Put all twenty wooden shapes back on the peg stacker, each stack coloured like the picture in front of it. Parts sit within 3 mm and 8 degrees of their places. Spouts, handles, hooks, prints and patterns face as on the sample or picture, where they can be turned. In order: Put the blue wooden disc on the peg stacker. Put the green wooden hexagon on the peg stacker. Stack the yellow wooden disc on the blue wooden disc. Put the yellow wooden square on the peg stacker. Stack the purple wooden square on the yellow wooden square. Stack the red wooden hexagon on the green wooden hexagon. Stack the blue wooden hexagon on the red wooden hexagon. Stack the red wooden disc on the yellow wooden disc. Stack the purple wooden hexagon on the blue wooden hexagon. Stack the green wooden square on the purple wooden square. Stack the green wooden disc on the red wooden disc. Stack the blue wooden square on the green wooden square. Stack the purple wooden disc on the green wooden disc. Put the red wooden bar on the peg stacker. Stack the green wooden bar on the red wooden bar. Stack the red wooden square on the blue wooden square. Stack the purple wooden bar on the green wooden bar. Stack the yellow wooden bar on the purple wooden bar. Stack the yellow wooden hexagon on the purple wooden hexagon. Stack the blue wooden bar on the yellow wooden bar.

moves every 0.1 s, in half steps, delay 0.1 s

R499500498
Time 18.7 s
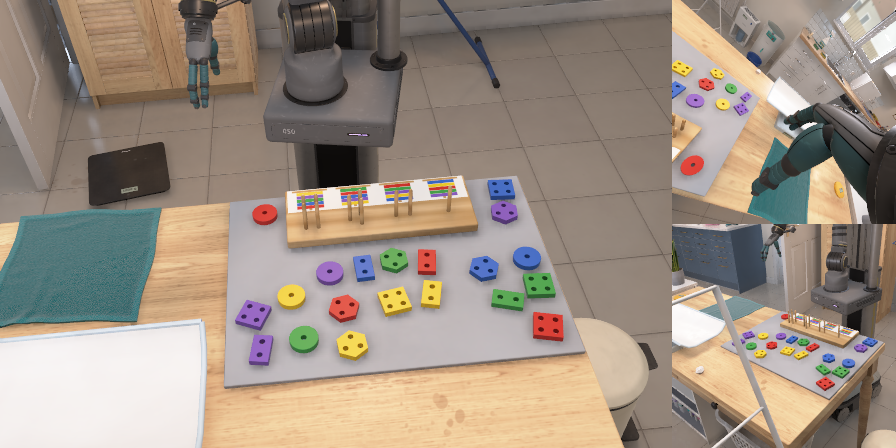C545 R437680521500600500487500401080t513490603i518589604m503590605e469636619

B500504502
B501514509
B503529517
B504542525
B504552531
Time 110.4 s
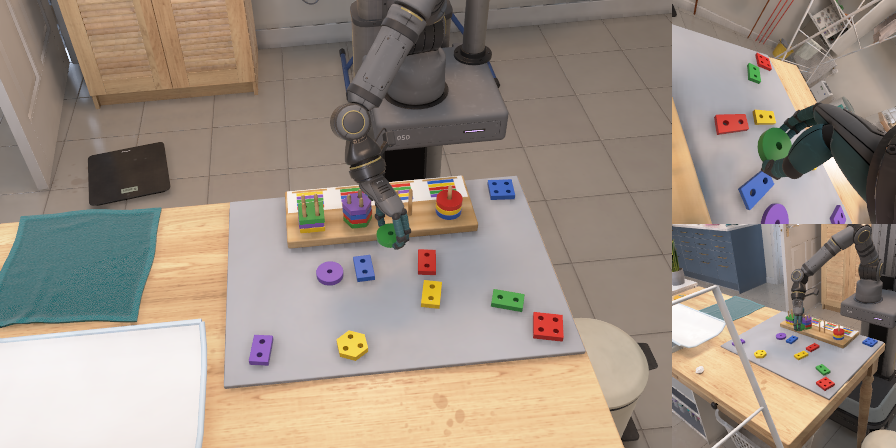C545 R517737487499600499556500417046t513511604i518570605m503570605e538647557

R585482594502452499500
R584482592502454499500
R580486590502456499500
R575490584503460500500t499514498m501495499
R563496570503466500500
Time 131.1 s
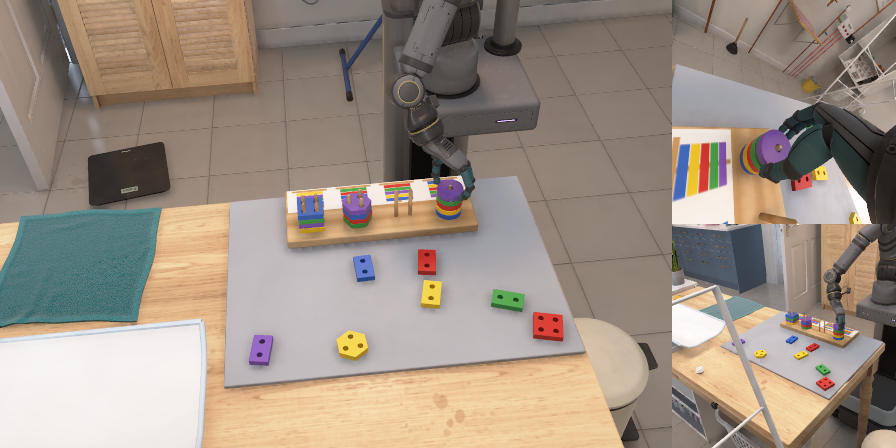C545 R546740517500600499577500436051t513506604i518569605m503569605e556639578

R475472442502468499500t500497500
R464504420502460499500
R460536408502456499500
R459554409500454500500
R462562417500456500500
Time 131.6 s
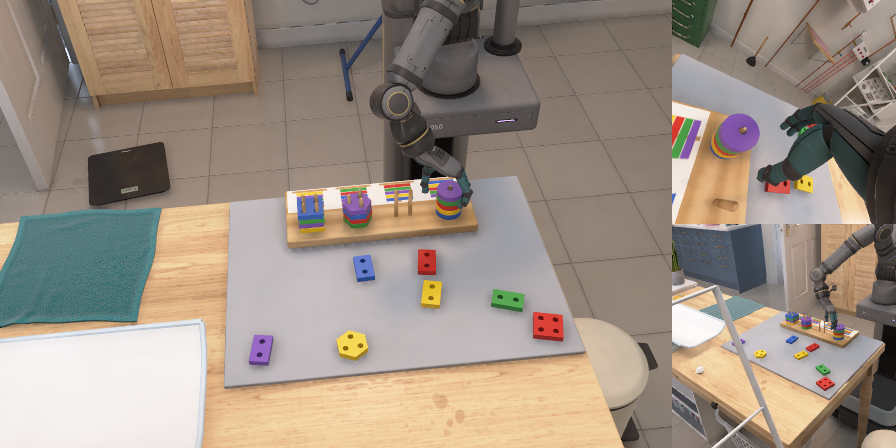C545 R540737504499600500590501456061t513502604i518576605m503576605e556647565

R466564426497458500500t500501500
R474560440497464500500
R482552454497472500500
R489540471498480501500
R493530483498486501500
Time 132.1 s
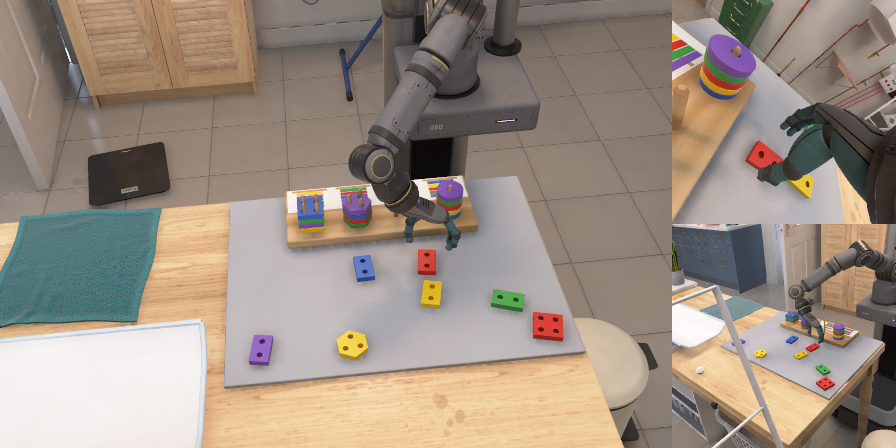C545 R533750489500600500599500486061t513503604i518576605m503576605e547669547

hold
hold
R500500500
R500500500
hold
R500500500t500504500i499497500m500497500
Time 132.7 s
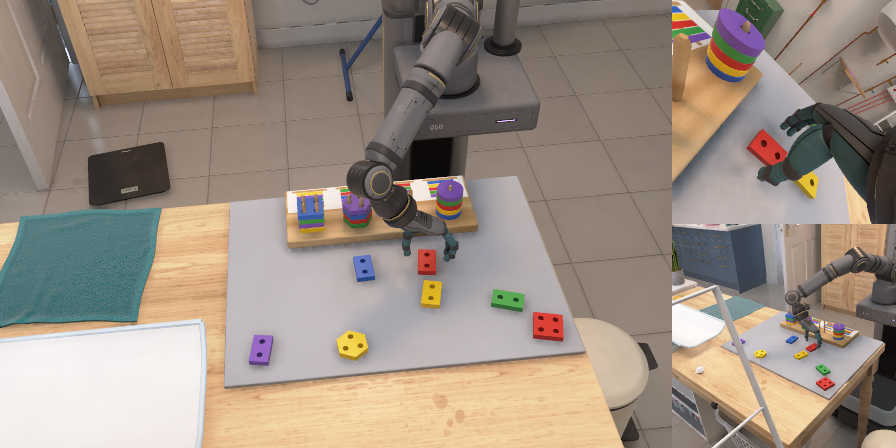C545 R532754487499600500600501492061t513503604i518576605m503576605e545674545

R500510500500500497500t500509500i499491500m500492500e502512496
R500520500t500513500i500488500m500488500
R499524498t500512500i500488500m500488500
R499520498t500511500i500488500m500488500
R499514498t500501500i500498500m500499500
R500506500t500505499i500496499m500499499
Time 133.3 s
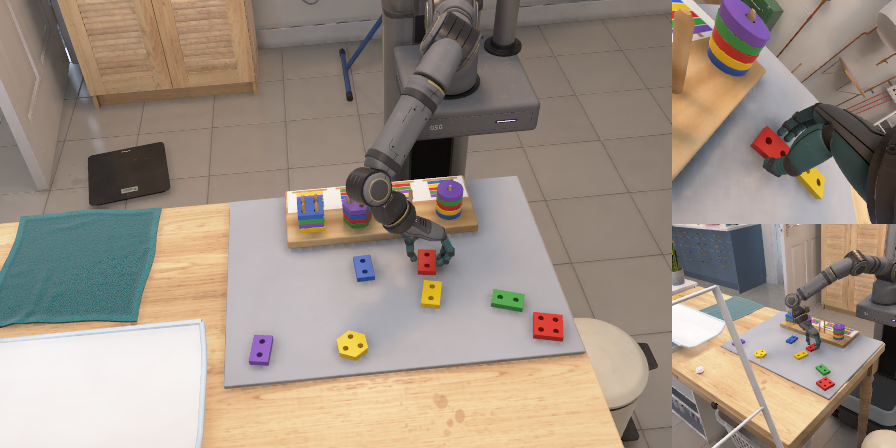C545 R532758487500600500600500492033t513516604i518562605m503562605e545677544

Rt501510498i500494499m500498499
Rt501513497i500492498m500496499
Ri500491498m500495499
Rt501512498i500490498m500495499
hold
